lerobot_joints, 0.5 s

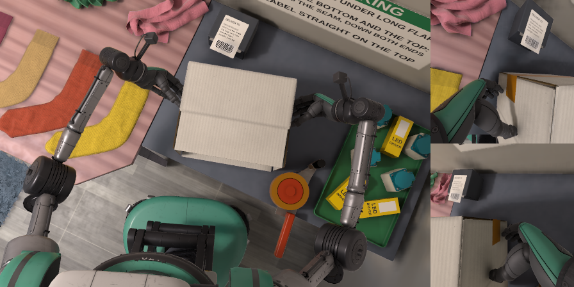R joints 34 45 -15 68 82 -91 39, 495 -319 106, -38 81 -46, 67 -10 -73, 79, tips 13 0 124, 20 94 125, 4 93 125, -13 95 121, -27 95 107. L joints 54 14 -41 59 74 -87 61, 521 -4 106, -59 -72 -37, -54 1 84, 80, tips 17 1 124, 22 -94 126, 4 -94 125, -13 -95 122, -27 -96 107. Torso joints 303. Base. Camera 269 -131 1199, 12 2 -99, 8 -100 -1
{"right_j1.pos": 34.5, "right_j2.pos": 45.0, "right_j3.pos": -14.8, "right_j4.pos": 68.4, "right_j5.pos": 82.2, "right_j6.pos": -91.2, "right_j7.pos": 38.5, "right_grip.pos": 82, "right_thumb_x.pos": 13.2, "right_thumb_y.pos": -0.1, "right_thumb_z.pos": 124.1, "right_index_x.pos": 19.8, "right_index_y.pos": 94.4, "right_index_z.pos": 125.0, "right_middle_x.pos": 3.9, "right_middle_y.pos": 93.4, "right_middle_z.pos": 125.5, "right_ring_x.pos": -12.6, "right_ring_y.pos": 94.5, "right_ring_z.pos": 121.4, "right_little_x.pos": -27.2, "right_little_y.pos": 95.2, "right_little_z.pos": 106.9, "left_j1.pos": 53.6, "left_j2.pos": 13.8, "left_j3.pos": -41.1, "left_j4.pos": 59.1, "left_j5.pos": 74.5, "left_j6.pos": -87.0, "left_j7.pos": 60.7, "left_grip.pos": 84, "left_thumb_x.pos": 17.1, "left_thumb_y.pos": 1.3, "left_thumb_z.pos": 124.4, "left_index_x.pos": 21.5, "left_index_y.pos": -93.6, "left_index_z.pos": 125.7, "left_middle_x.pos": 3.9, "left_middle_y.pos": -94.4, "left_middle_z.pos": 125.1, "left_ring_x.pos": -12.8, "left_ring_y.pos": -94.9, "left_ring_z.pos": 121.9, "left_little_x.pos": -27.4, "left_little_y.pos": -95.7, "left_little_z.pos": 106.7, "t1.pos": 303.4, "forward.pos": 0.0, "left.pos": 0.0, "turn_left.pos": 0.0}

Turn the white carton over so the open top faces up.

{"right_j1.pos": 35.0, "right_j2.pos": 45.8, "right_j3.pos": -14.2, "right_j4.pos": 67.0, "right_j5.pos": 82.6, "right_j6.pos": -92.2, "right_j7.pos": 37.0, "right_grip.pos": 84, "right_thumb_x.pos": 15.0, "right_thumb_y.pos": -0.5, "right_thumb_z.pos": 124.3, "right_index_x.pos": 20.9, "right_index_y.pos": 93.6, "right_index_z.pos": 125.3, "right_middle_x.pos": 3.9, "right_middle_y.pos": 93.6, "right_middle_z.pos": 125.5, "right_ring_x.pos": -12.5, "right_ring_y.pos": 94.6, "right_ring_z.pos": 121.4, "right_little_x.pos": -27.2, "right_little_y.pos": 96.0, "right_little_z.pos": 106.9, "left_j1.pos": 53.4, "left_j2.pos": 15.6, "left_j3.pos": -40.4, "left_j4.pos": 60.6, "left_j5.pos": 74.8, "left_j6.pos": -88.0, "left_j7.pos": 61.1, "left_grip.pos": 84, "left_thumb_x.pos": 15.8, "left_thumb_y.pos": 0.6, "left_thumb_z.pos": 124.5, "left_index_x.pos": 20.6, "left_index_y.pos": -94.2, "left_index_z.pos": 125.8, "left_middle_x.pos": 4.0, "left_middle_y.pos": -94.1, "left_middle_z.pos": 125.2, "left_ring_x.pos": -12.7, "left_ring_y.pos": -94.3, "left_ring_z.pos": 121.9, "left_little_x.pos": -28.2, "left_little_y.pos": -95.9, "left_little_z.pos": 106.3, "t1.pos": 303.4, "forward.pos": 0.0, "left.pos": 0.1, "turn_left.pos": 0.0}
